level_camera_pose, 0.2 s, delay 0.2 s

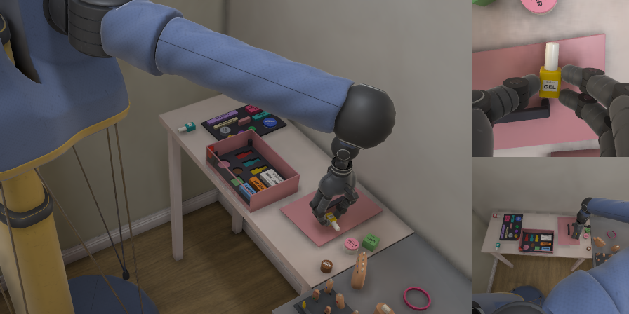R 336 1265 1214, 0 100 0, -92 0 -40, 20, tips 0 -22 176, 15 21 178, -15 21 178. Camera 1325, 3 65 76, 100 -4 0
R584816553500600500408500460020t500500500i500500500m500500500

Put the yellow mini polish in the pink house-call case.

R573798565502600497430499429006t500510497i500492498m500493497
